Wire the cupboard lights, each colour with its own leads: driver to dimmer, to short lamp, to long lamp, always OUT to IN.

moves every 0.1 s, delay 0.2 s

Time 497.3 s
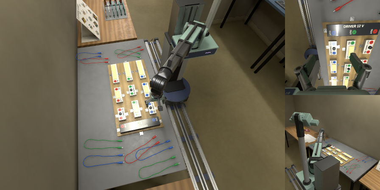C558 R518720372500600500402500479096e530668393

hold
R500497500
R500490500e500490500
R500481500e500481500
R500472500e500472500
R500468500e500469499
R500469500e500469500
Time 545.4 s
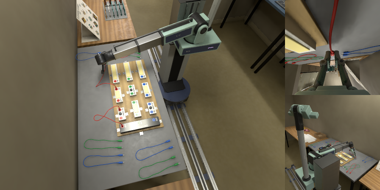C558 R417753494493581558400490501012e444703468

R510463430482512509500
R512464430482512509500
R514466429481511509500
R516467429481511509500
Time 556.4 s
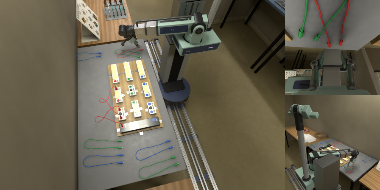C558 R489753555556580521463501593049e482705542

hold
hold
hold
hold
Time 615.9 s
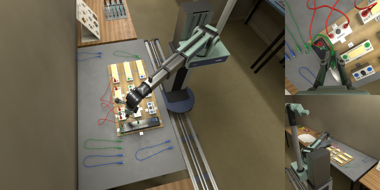C558 R471739372470595504532506595012e505684385

R514499577508497519500
R523502574508497519500
R530505571507497519500
R537510566507497518500
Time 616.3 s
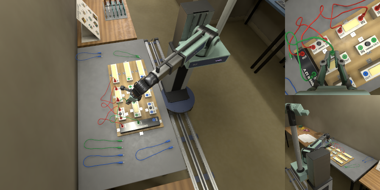C558 R476739396451587511527504596012e520688404

R541516561507497518500
R540521550507498516500
R532525538506498514500
R511523522
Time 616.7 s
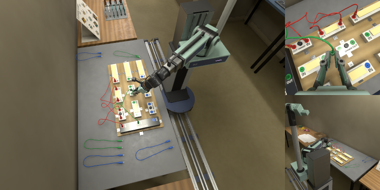C558 R487743412437576515524501597012e541696421

R488519509502499505500
R471512500
R465507497
R473503497
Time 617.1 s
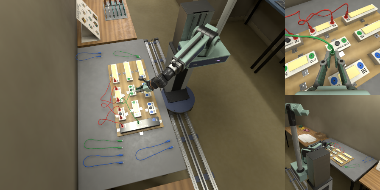C558 R487749418431571516523500597012e544704425

hold
hold
hold
hold
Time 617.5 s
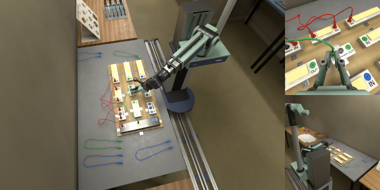C558 R480750417431570516523500597012e538705424

hold
hold
hold
hold
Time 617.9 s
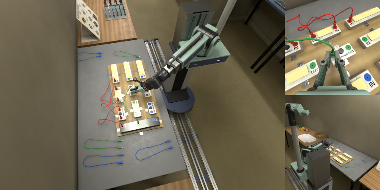C558 R480750417431570516523500597012e538705424

hold
R500502501
R500505501
R500507501
R499507501
R499506500
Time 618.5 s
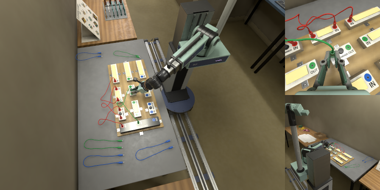C558 R480751417431570516523500597012e538706424

R500505500
R500504500
hold
hold
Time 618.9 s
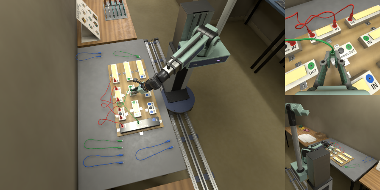C558 R480753417431570516523500597012e538707424

hold
R500504500
R500507500
R500510500
R500512500
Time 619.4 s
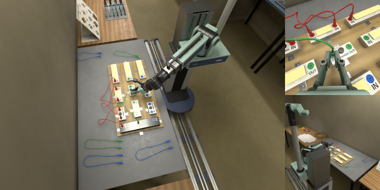C558 R480753417431570516523500597012e538708424

R500512500
R500512500
R500511500
R500511500
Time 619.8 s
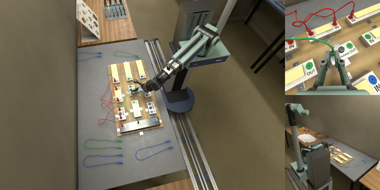C558 R480756417430569516523500597012e538710424

hold
hold
hold
hold
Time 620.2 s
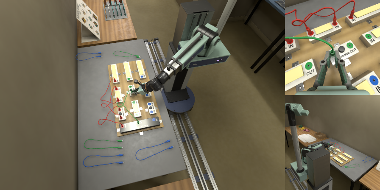C558 R480756417429569516523500597012e538711424

R499503500
R499499500
hold
hold
R500499500
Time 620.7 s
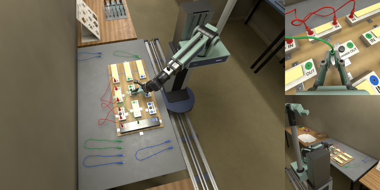C558 R480756417430570516523500597012e538710424

hold
hold
R500499500500500500510
R500499500500500500508
hold
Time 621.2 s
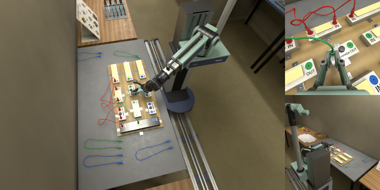C558 R480756417431570516523500597012e538710424

hold
R503496499
R509489498
R512480497500500498500
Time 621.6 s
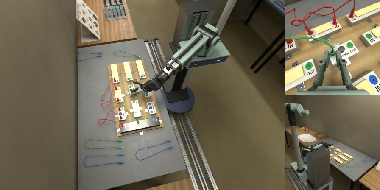C558 R480756417431571516523500597020e538710424

R510471497499499495500
R506460494499499490500
R503447490498498485500
R500437482498498481530
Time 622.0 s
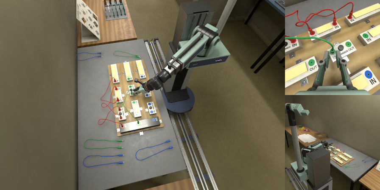C558 R483750416433572516523500597020e539702424

R498433474497497478500
R494434464497497477500
R491439455497497477500
R487447446497497477500
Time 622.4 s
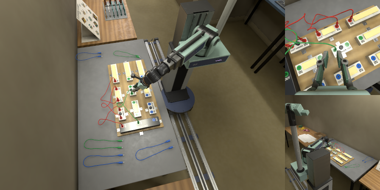C558 R483728410451586512520498598050e530680419

R484455439498497477500
R481465433498497476500
R479473430498498476500
R478483427497498476500
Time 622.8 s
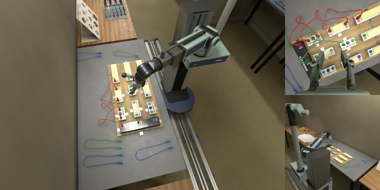C558 R478713392473596508516496599050e512663404

R477492426497498477500
R477502426497497477500
R477510427497497477500
R477519429497497477500
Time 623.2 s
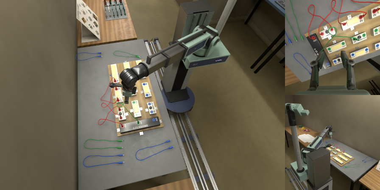C558 R472709372495600505513496599050e491657383

R477527432497498476500
R478536436497498476500
R479543440497498477500
R481551446497497477500
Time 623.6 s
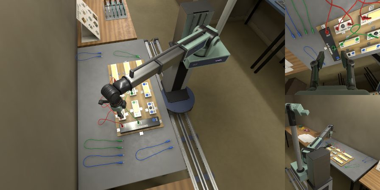C558 R465715350520598502509496599050e469664363

R484558453497497477500
R486564462497498477500
R488569471497498477500
R491566480497498479500
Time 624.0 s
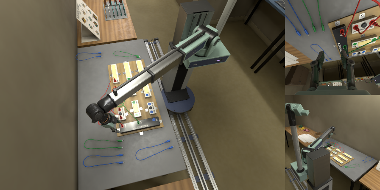C558 R459731334544590500506497600050e450683349

R494558487497498483500
R497542493498499488500
hold
R500511499
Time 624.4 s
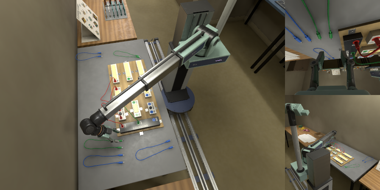C558 R456751327562578498503500600050e439706344

R500504500500500499500
hold
hold
hold
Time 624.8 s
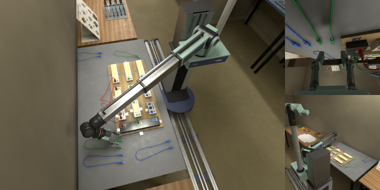C558 R456755327566576498503500600050e437709344

R500514500500499499478
R500526500500499498500
R500532500
R500528500
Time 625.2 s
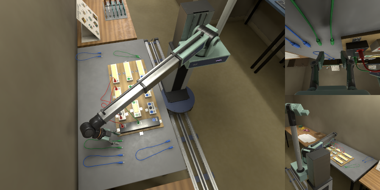C558 R456758327566575499502500600050e437712343

R500520500
R500512500
R500507500
hold
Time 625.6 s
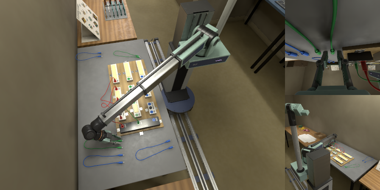C558 R456765327567574499502500600028e436719343

hold
R500501500500500500490
R500501500500500500472
hold
hold
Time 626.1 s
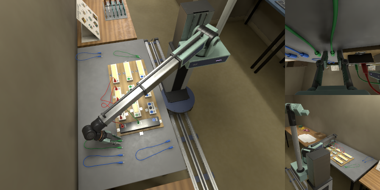C558 R456766327567574499502500600025e436720343

hold
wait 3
R501492500500500504500
R502481501499499508500
R506466505499499515500
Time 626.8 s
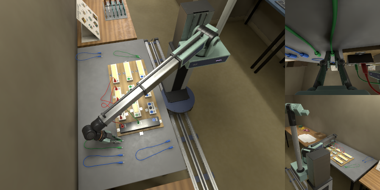C558 R456766327567575499502500600012e437720343

R510454509498499521500
R515449514499499524500
R519447518498498526500
R522450523499498526500
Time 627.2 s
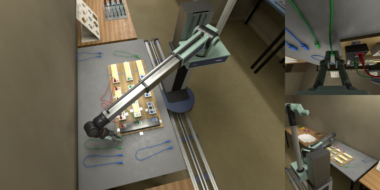C558 R458754329551586498501501600012e448703346

R525453527498498526500
R528456530498498526500
R531460532498498526500
R532464535499498526500
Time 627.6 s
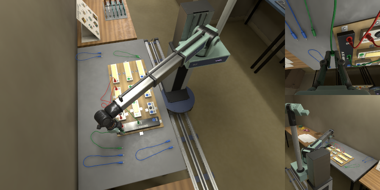C558 R466739336526597498498503600012e469684355

R535468537499498526500
R536473539499498526500
R538477541498498526500
R539484542498498526500
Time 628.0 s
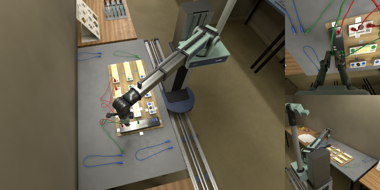C558 R478727349494600497495503600012e495673367

R540491543498498526500
R540501543498499526500
R539510542498499527500
R536523538498498527500
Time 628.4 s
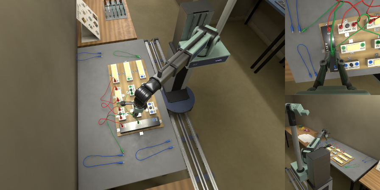C558 R489725360470595495493503600012e522672382

R531533533499498526500
R525544525499498526500
R519549518499498525500
R512546511498498522500
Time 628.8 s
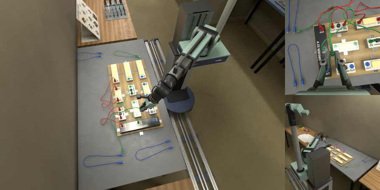C558 R499733371444583494491501600012e545686395

R506538506498498517500
R492528500499499511500
R479519496
R468512494
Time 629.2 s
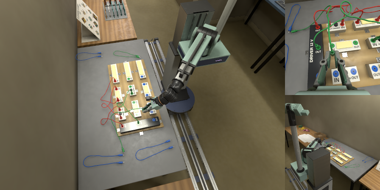C558 R501746374428569491489501599012e555703399

R464507493
R473503495
hold
R494500499
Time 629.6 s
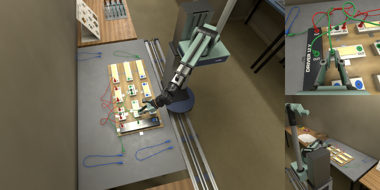C558 R491750372427568492489500599012e547706397

hold
hold
hold
R500503500
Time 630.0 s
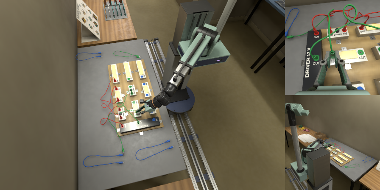C558 R490750372427568492489500599012e546706396

R500505500
R500507500
R500507500
R500506500
R500506500
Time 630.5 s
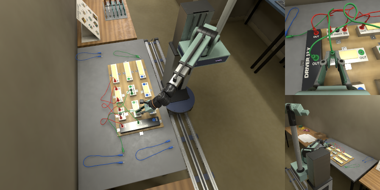C558 R490751372427568491489500599012e546708396

hold
hold
R500501500
hold
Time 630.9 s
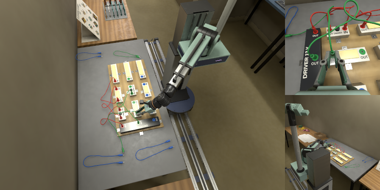C558 R490753372427568492489500599012e546709396

hold
R500504500
R500507500
R500510500
R500512500
R500512500
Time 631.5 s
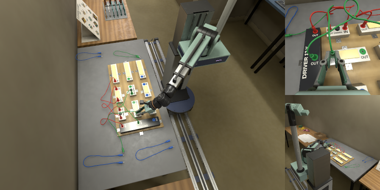C558 R490754372427567491489500599012e546710396

R500513500
R499513500
R500511500
hold
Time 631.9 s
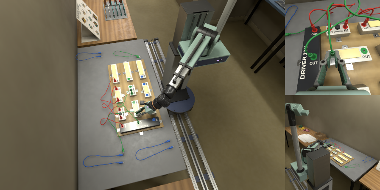C558 R490755372426566491488500599012e546712397

hold
R499510499
hold
hold
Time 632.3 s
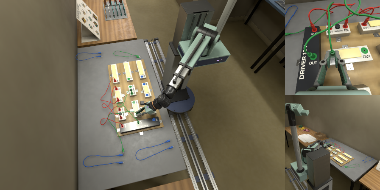C558 R490756372426566491488500599012e546713397

R499503499
R499499499
R499498500
hold
hold
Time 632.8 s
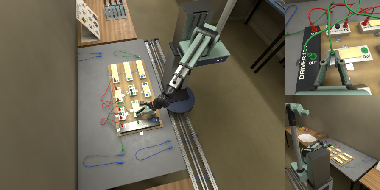C558 R490756372427567492489500599012e546712396

hold
R500500500
hold
hold
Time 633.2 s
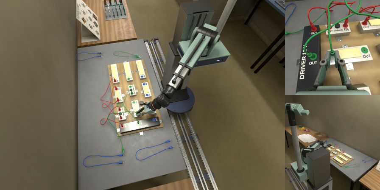C558 R490756372427568492489500599012e546712396

hold
R500500500500500500500
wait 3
R500500500500500500510
R500500500500500500508
hold
hold
R501498501
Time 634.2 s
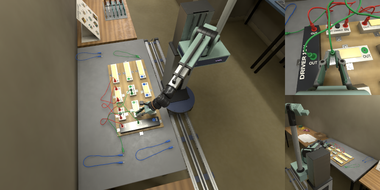C558 R490756372427568491488500599021e546712396

R507491502
R511484502
R512479502498502497500
R508476500496505494500
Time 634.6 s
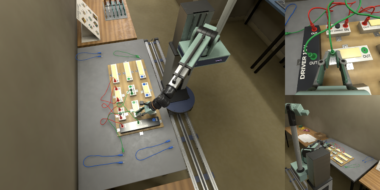C558 R491755372427568492489500599020e547710397

R504471497493508489500
R502465495491511485530
R500461491489512482500
R498460486488513481500
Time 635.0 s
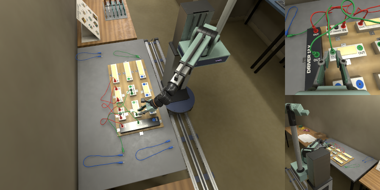C558 R494745372433574492496507600020e546700396

R495463481488514481500
R492467475488514481500
R488473470489514481500
R486478467488514481500
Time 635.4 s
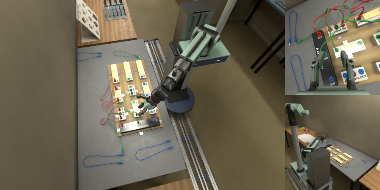C558 R493735368446584491511518598050e537685392

R484484464488514481500
R483490463488514481500
R481495462488513481500
R480499462488513481500
